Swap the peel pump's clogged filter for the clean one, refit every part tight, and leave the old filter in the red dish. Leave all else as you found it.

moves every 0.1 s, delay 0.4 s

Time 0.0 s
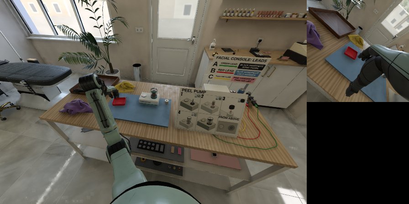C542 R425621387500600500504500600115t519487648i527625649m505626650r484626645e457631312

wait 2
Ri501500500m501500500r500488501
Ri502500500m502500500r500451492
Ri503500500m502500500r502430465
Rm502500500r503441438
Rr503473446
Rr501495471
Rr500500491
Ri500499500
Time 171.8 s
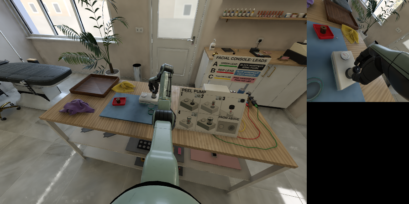C542 R498636442501600500437501578030t519532649i531581650m508581650r487549580e511601339

Rt500503499i499497499m500497498
Rt501509497i499496498m500494497r500500497
Rt501512496i499495498m500493497
R500500500500506500500t501510497m500494498r500500496
R500499500500516500500r500500497
R500499500500522500500r500500497
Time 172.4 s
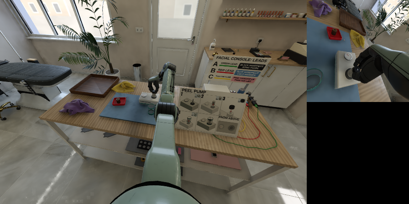C542 R498636442500600500429500570021t520536649i531575650m508577650r487549579e512595341

R500499500500523500500t501511498m499493498r500500497
R500499500500525499500t501513496i499494498m499492497r500501497
R500500500500531499500t501514496i499493498r500501497
R500500500500535500500r500501497
R500500500500537500500r500501497
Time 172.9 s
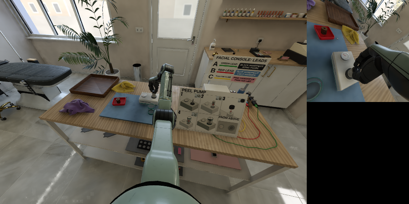C542 R498636442499600500448500586020t520536648i531574650m508576650r487549574e510604338

R501500500500538499500
R501500500500538499500r500501498
R500500500499539499500
R501500499499538499500
R501500499500534499500
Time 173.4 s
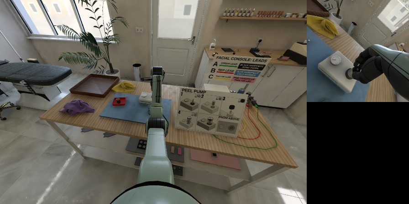C542 R498636443499600500509500600019t520537648i531574650m508575650r487550569e501615334

R501500499500530499500
R501500499499528499500
R501500499499524499500t500508498i499496499m500496499
R501500499500515499500t500501500i500499500m500499500
R501499499500506500500t500499500i500501500m500501500
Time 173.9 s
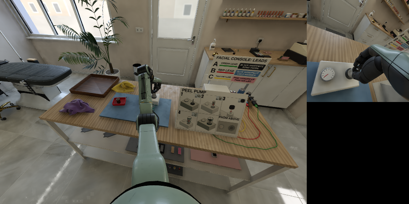C542 R498636442499600501570500571019t521537648i532574650m508575649r487551568e490610336

R501500499499500500500
R501500499499493500500i500501500m500501500
R500500499500483500500t499500500i500501500m500502500
R500500500500476501500t499498500i500503500m500504500
R501501500500474501500i500503500m500503500
